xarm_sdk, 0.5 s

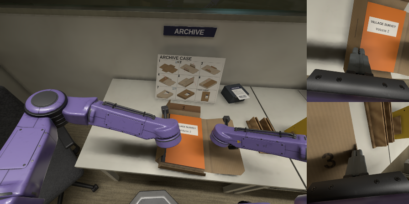R 380 -438 72, 14 -70 -70, -15 -71 68, 0. L 389 -73 165, 40 -11 -91, -21 -98 2, 3. Base. Head -2 50. Camera 127 -4 716, 64 -3 -77, -4 -100 0
right.set_servo_cartesian([380.2, -438.1, 72.2, 135.7, -11.9, -0.8])
right.set_gripper_position(2)
left.set_servo_cartesian([388.9, -73.1, 165.5, 178.6, -24.3, -11.5])
left.set_gripper_position(30)
base.move(0.0, 0.0, 0.0)
head.move(-2.4, 50.4)

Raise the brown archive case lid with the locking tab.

right.set_servo_cartesian([383.6, -417.7, 102.8, 126.6, -9.7, 0.4])
right.set_gripper_position(0)
left.set_servo_cartesian([377.3, -120.1, 153.6, 190.9, -24.7, -16.5])
left.set_gripper_position(3)
